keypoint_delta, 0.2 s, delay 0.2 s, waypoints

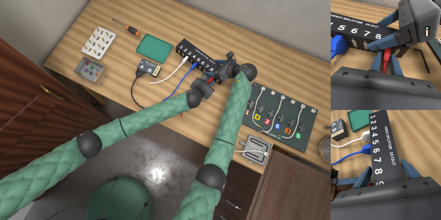R 258 930 488, -57 67 48, 65 0 76, 82. L 246 945 416, 56 50 66, 76 0 -65, 24. Camera 977, 1 97 26, 100 -1 0

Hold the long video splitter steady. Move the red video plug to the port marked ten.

R500500500525500531473500470 L501499499480500517516500486
